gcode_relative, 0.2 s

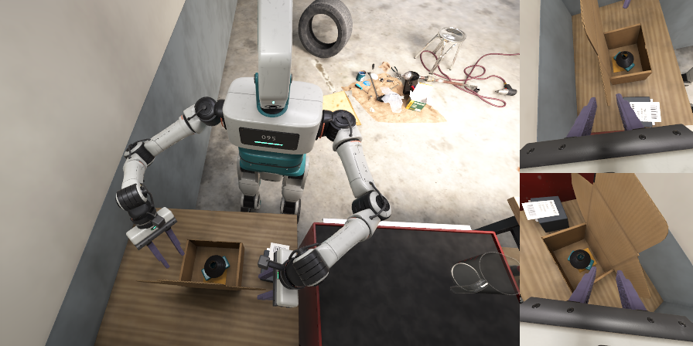R 559 -255 252, 43 31 -85, 81 -54 22, 46. L 597 51 279, 17 -39 -91, -98 -12 -13, 46. Base. Camera 636 69 1058, -47 -10 -88, -17 99 -3

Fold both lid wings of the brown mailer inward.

T1 G91 G1 X11.4 Y-24.7 Z17.6 A-4.2 B2.3 C6.8 S46.1
